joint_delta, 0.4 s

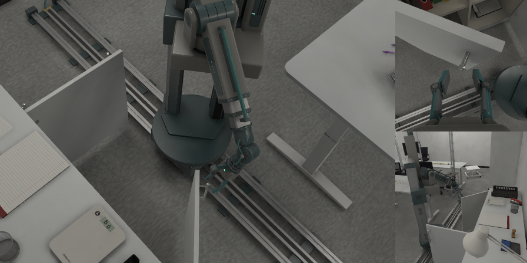R joints -27 56 36 28 -38 -61 108, 496 94 661, 26 -47 -85, -87 -49 0, 50. Torso joints 655. Base. Camera 1214 -57 2324, -50 4 -87, -9 99 9

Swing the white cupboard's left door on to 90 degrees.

R529453516516481552510487 B500500500
